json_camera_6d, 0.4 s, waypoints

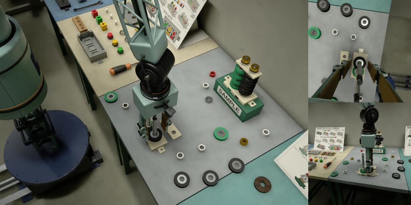R 3 101 1040, 0 59 81, -87 39 -29, 69. Camera 970, 0 -59 -81
{"arm": {"position": [0.003, 0.101, 1.040], "rotation": [0.489, 0.703, -0.516, -0.872, 0.394, -0.291], "gripper": 0.069}}

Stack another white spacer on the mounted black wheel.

{"arm": {"position": [0.013, 0.027, 0.926], "rotation": [0.490, 0.704, -0.515, -0.872, 0.393, -0.292], "gripper": 0.040}}
